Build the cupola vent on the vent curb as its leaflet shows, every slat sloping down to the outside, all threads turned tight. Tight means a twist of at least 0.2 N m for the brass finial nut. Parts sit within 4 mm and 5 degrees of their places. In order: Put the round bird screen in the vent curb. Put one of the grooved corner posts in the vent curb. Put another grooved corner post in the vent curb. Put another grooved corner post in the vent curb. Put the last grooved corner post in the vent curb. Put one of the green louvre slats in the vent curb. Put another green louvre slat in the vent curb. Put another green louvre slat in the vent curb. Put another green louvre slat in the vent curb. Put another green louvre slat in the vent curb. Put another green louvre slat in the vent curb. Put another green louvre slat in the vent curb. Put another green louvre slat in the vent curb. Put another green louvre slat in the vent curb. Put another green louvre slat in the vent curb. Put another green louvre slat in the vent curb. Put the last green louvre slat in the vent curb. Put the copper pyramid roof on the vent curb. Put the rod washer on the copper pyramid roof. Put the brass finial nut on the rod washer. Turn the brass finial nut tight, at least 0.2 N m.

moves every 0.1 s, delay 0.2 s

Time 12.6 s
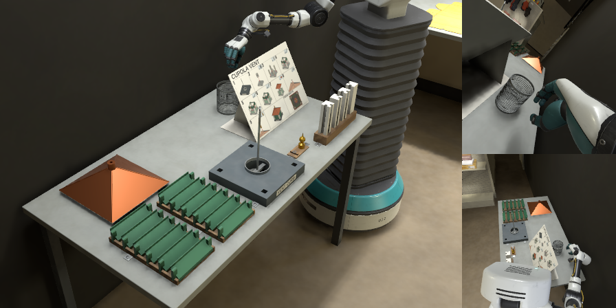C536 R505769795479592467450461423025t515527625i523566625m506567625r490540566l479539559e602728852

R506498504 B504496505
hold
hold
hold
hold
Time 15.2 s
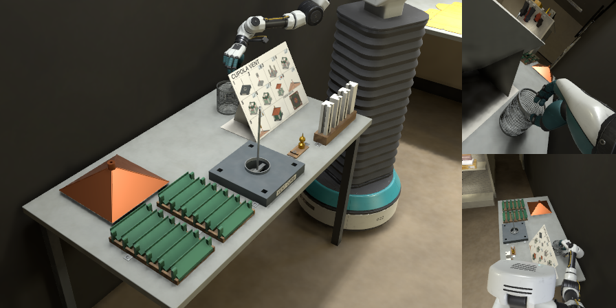C536 R505772776484592464462461416025t515527625i523566625m506567625r490540566l479539559e593723841

R502513500
R501509500
R501506500
hold
hold
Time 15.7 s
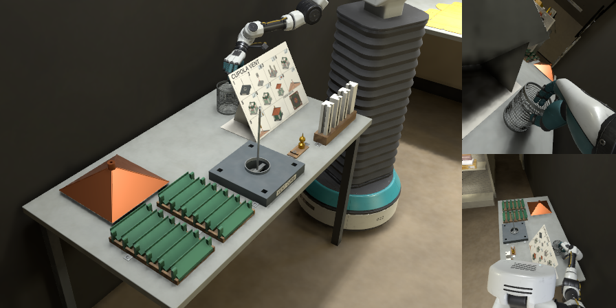C536 R505779776484592464462461416025t515527625i523566625m506567625r490540566l479539559e591721841

hold
Rt500507499i500496500m500496500
hold
Rm500496500
Rt500504500i500496500m500495500
R502498499t500503500i500496500
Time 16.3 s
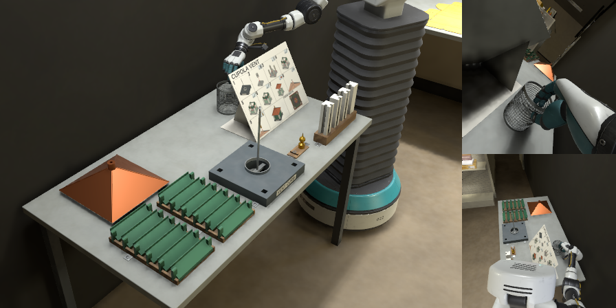C536 R505779776484592464462461416016t515533624i523563625m506564625r490540566l479539559e591721841

Rt500503500i500496500m500495500
Rt500504500i500496500m500495500
Ri500496500m500495500
Rt500504500i500496500m500495500
Rt500504500i500495500m500495500
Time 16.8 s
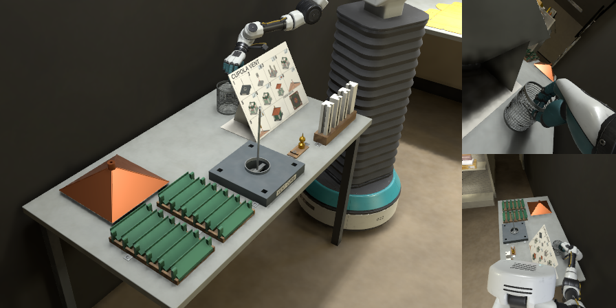C536 R505779776484592464462461416004t515538624i523557625m506556625r490540566l479539559e592721840

Rt500504500i500495500m500498500
Rt500503499i500499499m500498499
Rt501509496i499496498m499496497r500501498l500501498
Rt501514494i498494497m499493496r501500497l501500497
R501496500t502515494i498493497l501500497
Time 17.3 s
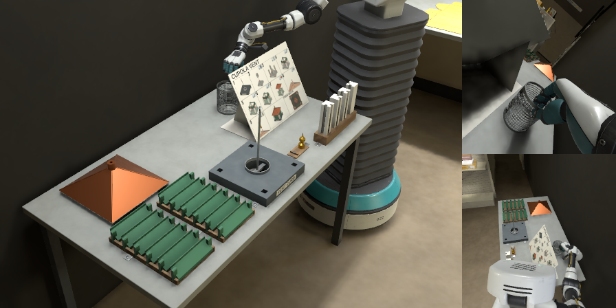C536 R505779776484592464462461416000t515540624i524555625m506554626r490540566l479539559e592721840

R501491500m500492496r500500497l501500497
R501483500i499493497r500500497
R502475500l500500498
R502471499t501513495r500500497l500500498
R502474499
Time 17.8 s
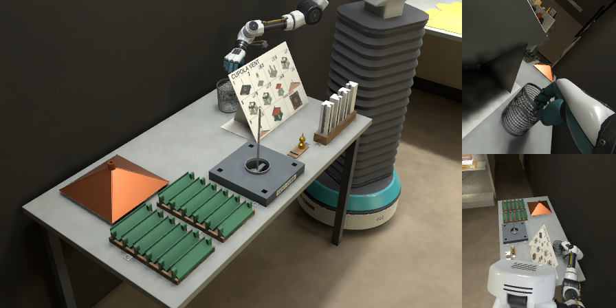C536 R505773776484592464462461416000t516541624i524554625m507553625r490540561l479539555e593723841

R501481499r500501497l500501498
hold
hold
Rr499501498l500501499
hold
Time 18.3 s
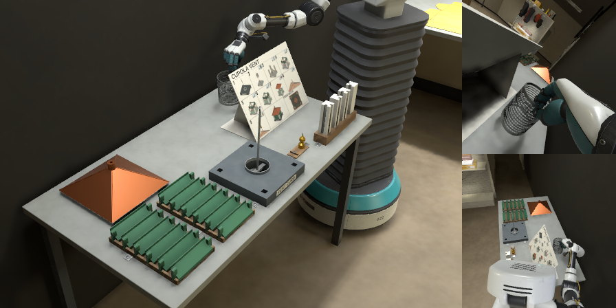C536 R505766776484592465462461416000t516541624i524554625m507553625r491541558l479540553e594724841

R501496500
R499488499501500500500
R497476498502499499500r500502499l500501499
R494458496503497498500
R493444495505496496500
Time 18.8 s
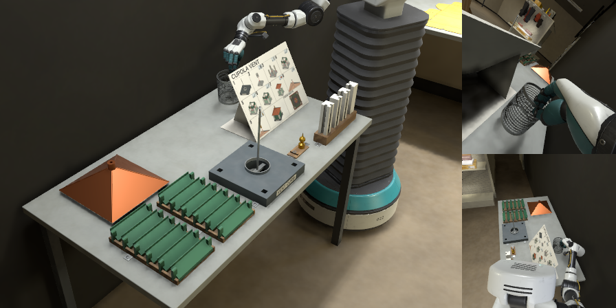C536 R504762776485593466462462415000t516541624i524554625m507554625r490542556l478541551e593723841

R492435494506497496500
R494430493507498496500
R496429494507498497500
R496429495507499497500
R496430497507501498500
